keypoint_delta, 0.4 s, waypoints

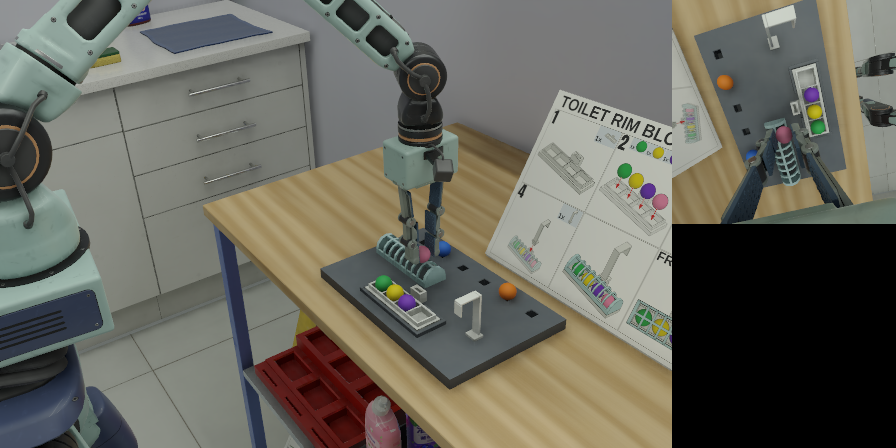R 94 601 966, 1 100 0, -85 1 -53, 26. Base. Camera 693, -3 50 87, 100 7 0

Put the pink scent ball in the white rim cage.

R490506422494499496502499500
